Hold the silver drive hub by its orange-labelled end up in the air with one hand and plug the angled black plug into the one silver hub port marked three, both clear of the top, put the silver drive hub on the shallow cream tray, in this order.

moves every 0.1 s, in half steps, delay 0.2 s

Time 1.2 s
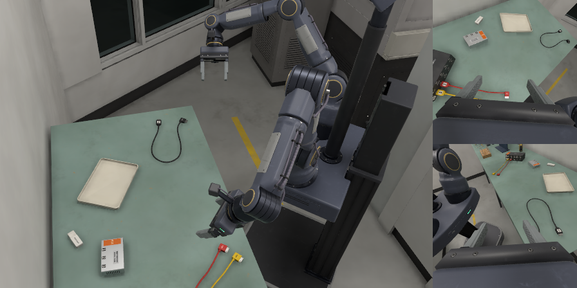C543 R507725578506563423400508498079e575659606 L503725415458582538549485586100e561639452

R476528500522470504494 L442530517478524478496
R476526500522470506500 L444528515478524478500
R476526502522470508495 L444526515478522480500
R474528502520468510500 L440528515478522480500
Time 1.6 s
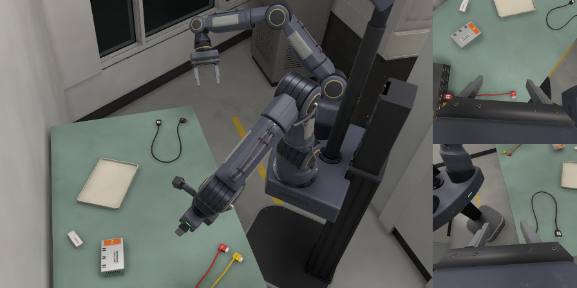C543 R502731578520575437403507477068e564666601 L490731418479593531561487578096e554642447

R474528502520468510495 L442528515476524482497
R474526502520470510500 L442528515476524482500
R474524502520470512495 L444526513476522484500
R474524502518470512500 L442526513474522484500
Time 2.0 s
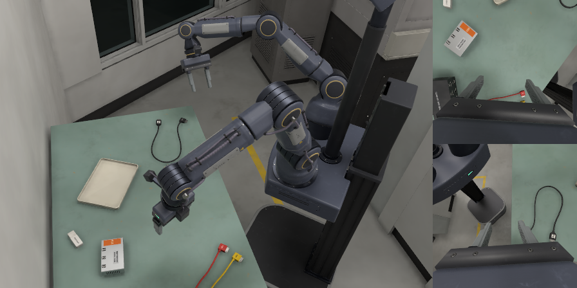C543 R496737578528584454410505456058e556672594 L477738421497598517572490569093e543648444

R472526500516470512495 L442524513474524486497e434542505
R470526502516470514500 L440524513474524486500e432546509
R470524500516468516494 L438524511472524488500
R470524500516468518500 L438524513470524488500
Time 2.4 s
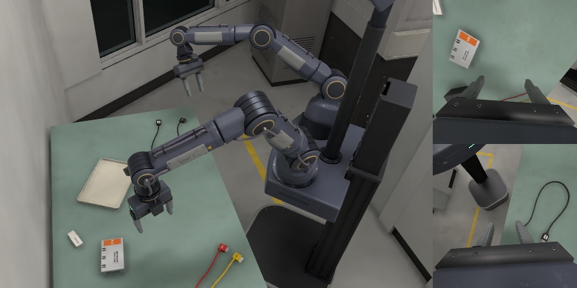C543 R489742578528592471422504438048e551679587 L464743423510599499582492557090e529657445

R470524502514470518500 L440524513472524490500
R470524502514470518500 L438524511472524492500
R468524500512470520500 L436524511470524492497
R468532498512470520500 L436528509468524492500
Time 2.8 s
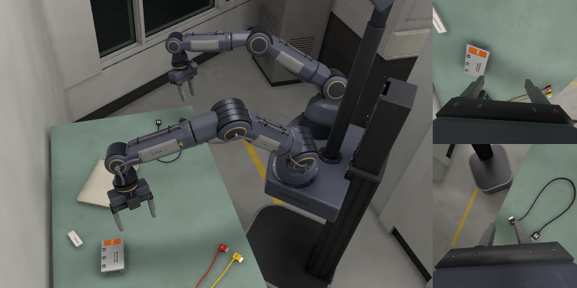C543 R481748578519597489440502420042e548681582 L448749426516595473591496541090e514667452

R468544500510470520500 L436538505470524494497
R468558498508470520500 L440550495472522496500
R472568500508474520500 L448562489474520498500
R478566498506478516500 L460558488478518500500
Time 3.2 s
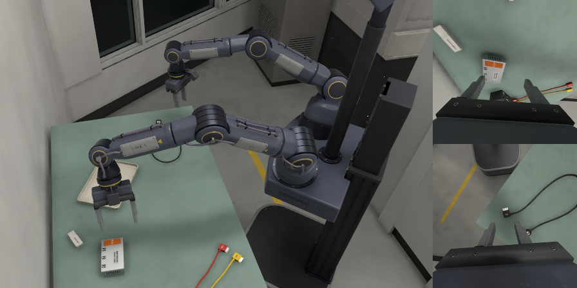C543 R475757578508600497456501410042e547683579 L436757426516587454596498528087e502682461

R486550500502486510500 L474546488484512500500
R494524500500494506500 L488524492492506500500
hold
R504500500
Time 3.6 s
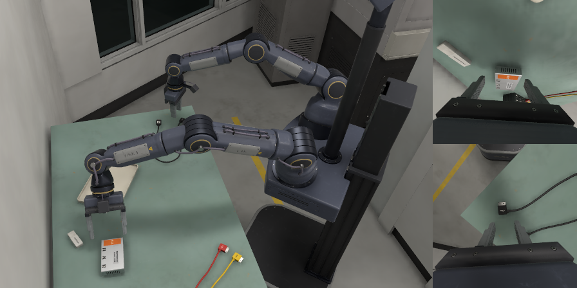C543 R471768577500600500466500406042e546686578 L429767424512581442598499519087e497694466

hold
hold
hold
hold
R506496500 L506496502
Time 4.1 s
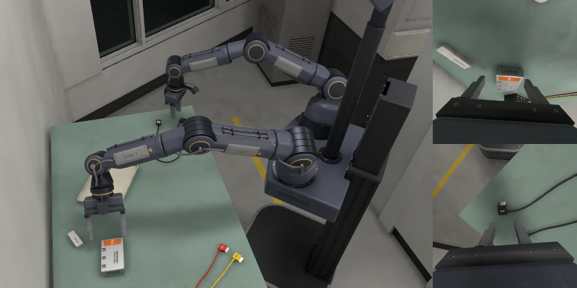C543 R471768577500600500466500406042e546685578 L429767424512581442598500519087e497694466

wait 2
L504496500
hold
R504498502
R506498502 L508498500
R510500502 L514500498
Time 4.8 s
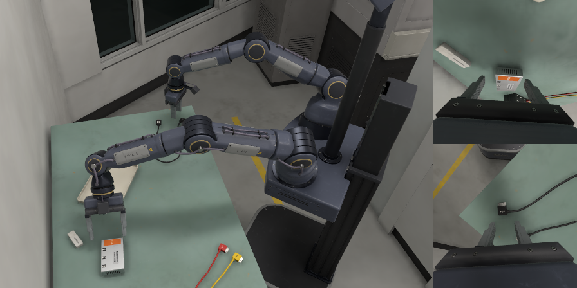C543 R471768577500600500466500406042e546685578 L430767424512581442598500519087e497693465

R514506502 L518506490
R514514502 L518514484500500502500
R508526502 L514524480
R504534500 L508526478
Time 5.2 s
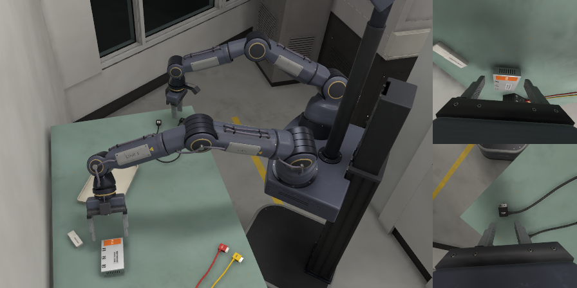C543 R473769577500600500466500406042e547683579 L432768423512581442598500519087e498690464

R504530500 L506524482
R504518500 L506518488
R504508502 L506506494
hold
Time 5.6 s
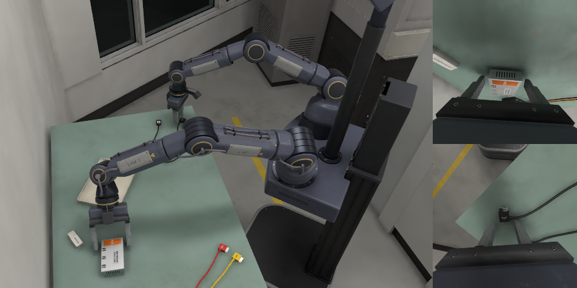C543 R473775577500600500466500406042e546686579 L433774419511581443598500519087e498693462

hold
R502498500502500500460 L502498500500500500460
R502498500502500500460 L502498500500500500460
R502498500500500500460 L504498502500500500460
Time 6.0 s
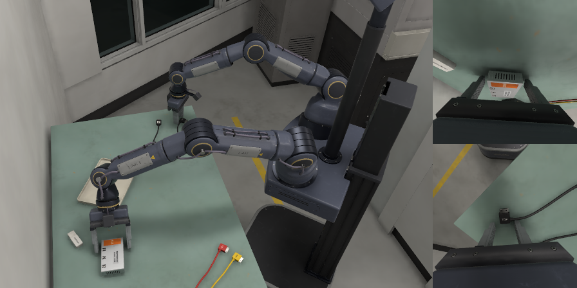C543 R473776578500600500466500406042e546686579 L434774418511581443598500519087e498693462

hold
R504498500500500502464 L502496502500500500460
L502498500500500500460
R504498500500500500500 L502498500500500500490
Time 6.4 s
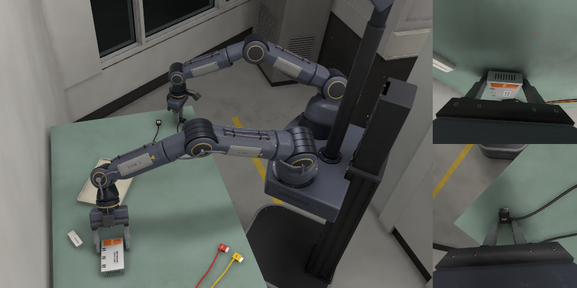C543 R473776578500600500466500406021e546686579 L434774418511581443598500519065e498693462

L502498500500500500490
L502498500500500500490
hold
hold
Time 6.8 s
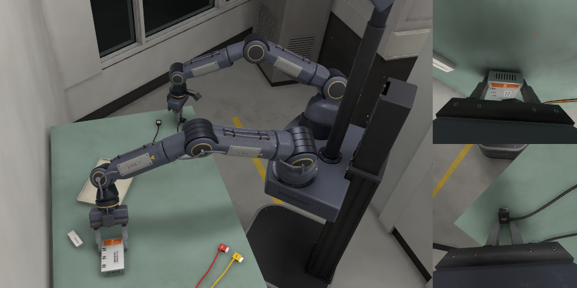C543 R473776578500600500466500406021e546686578 L434774418512581443598500520065e497694462

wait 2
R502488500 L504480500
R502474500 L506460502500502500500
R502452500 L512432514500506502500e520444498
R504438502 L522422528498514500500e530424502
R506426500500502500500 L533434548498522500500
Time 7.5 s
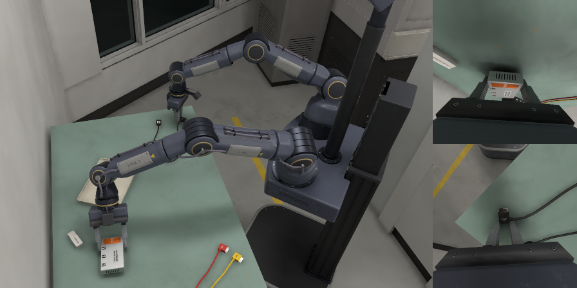C543 R473773577500600500466500406021e547684578 L434770419511581443598500519065e500687462

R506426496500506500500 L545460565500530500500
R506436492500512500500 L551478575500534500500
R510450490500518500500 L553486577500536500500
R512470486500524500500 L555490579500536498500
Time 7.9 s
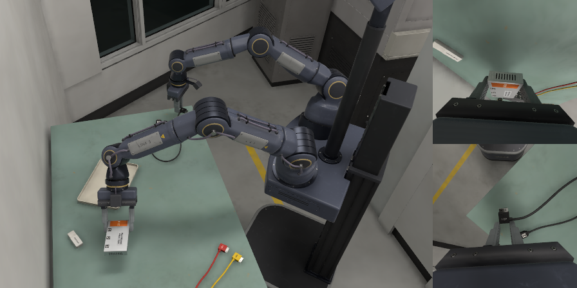C543 R473758577500600500463500407021e550677578 L441759429500581441600500500065e510668465

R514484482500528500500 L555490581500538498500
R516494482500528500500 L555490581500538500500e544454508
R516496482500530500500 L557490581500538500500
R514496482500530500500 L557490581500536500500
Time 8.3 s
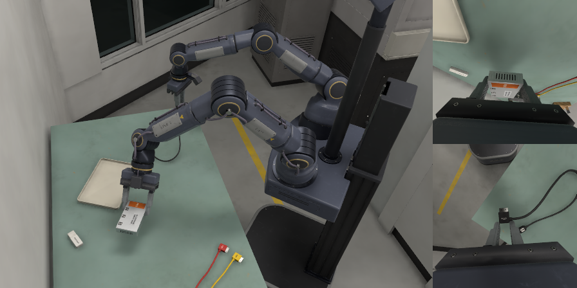C543 R476753574500600501447501415021e552673575 L452757446484581443596500473065e520655468

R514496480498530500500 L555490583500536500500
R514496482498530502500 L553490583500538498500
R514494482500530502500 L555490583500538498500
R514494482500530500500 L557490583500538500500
